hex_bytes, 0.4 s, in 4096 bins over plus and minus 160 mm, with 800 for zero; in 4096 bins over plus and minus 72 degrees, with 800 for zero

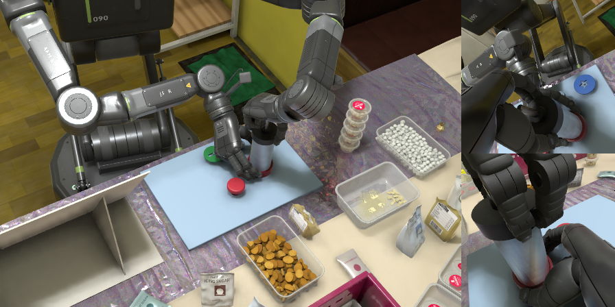R 128 1112 902, 70 69 -18, -23 -1 -97, 55, tips 17 12 124, 24 81 126, 8 81 125, -10 43 56, -22 42 51. L 133 1000 899, -3 100 -1, 66 2 -75, 52, tips 19 -12 124, 23 -80 125, 5 -78 125, -10 -43 56, -22 -41 51. Base. Camera 1139, 4 77 64, 100 -6 0

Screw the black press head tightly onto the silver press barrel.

8008008008008008009577ED7FC8018008008008008008008008008008008008007F97FD7FD80A7FD80D67F83A8D98197FF77980D7F278980F800800800800800800800800800
